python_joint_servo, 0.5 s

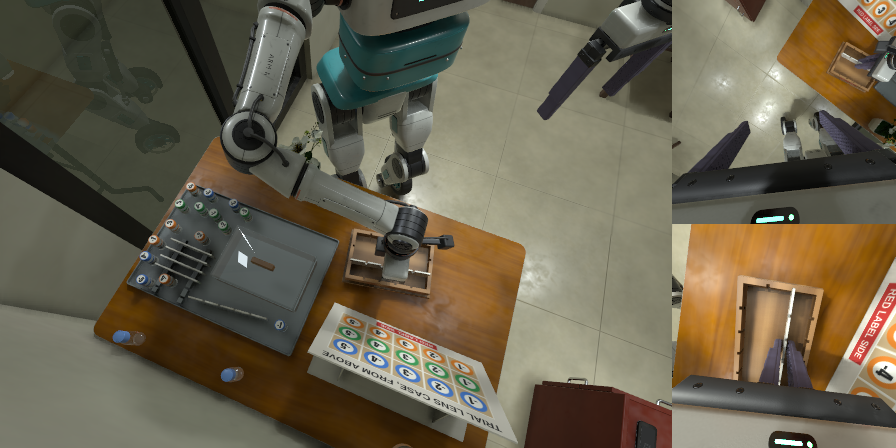R joints 76 39 -96 86 -101 72 -8, 506 -213 31, 3 2 -100, 84 -54 1, 12. L joints 106 32 -74 97 -72 112 -109, 420 133 380, 0 0 -100, 0 -100 0, 128. Torso joints 365. Base. Camera 652 -419 852, -34 15 -93, 38 93 1
right.servo_j([1.320, 0.684, -1.676, 1.498, -1.757, 1.262, -0.145])
right.gripper.move(0.012)
left.servo_j([1.854, 0.554, -1.291, 1.695, -1.257, 1.953, -1.903])
left.gripper.move(0.128)
torso.move(0.365)
base.move(0.000, 0.000, 0.000)

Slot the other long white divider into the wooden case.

right.servo_j([1.417, 0.805, -1.623, 1.594, -1.677, 1.382, -0.187])
right.gripper.move(0.016)
left.servo_j([1.854, 0.552, -1.291, 1.695, -1.257, 1.953, -1.903])
